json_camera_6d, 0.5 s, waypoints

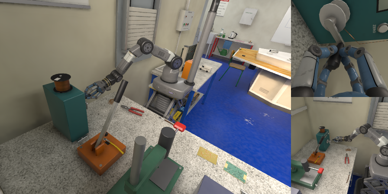R -350 -8 873, -68 58 -45, -68 -73 9, 12, tips 0 -14 123, 8 0 121, 0 11 122, -19 0 125. Camera 642, 13 -84 -53
{"arm": {"position": [-0.350, -0.008, 0.873], "rotation": [0.277, -0.366, -0.888, -0.678, -0.729, 0.089], "gripper": 0.012, "thumb": [0.000, -0.014, 0.123], "index": [0.008, 0.000, 0.121], "middle": [0.000, 0.011, 0.122], "ring": [-0.019, 0.000, 0.125]}}

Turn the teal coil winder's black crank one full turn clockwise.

{"arm": {"position": [-0.347, 0.037, 0.896], "rotation": [-0.375, -0.800, -0.468, -0.619, -0.160, 0.769], "gripper": 0.000, "thumb": [0.000, 0.005, 0.112], "index": [-0.009, -0.004, 0.110], "middle": [-0.002, -0.007, 0.112], "ring": [0.009, -0.004, 0.107]}}
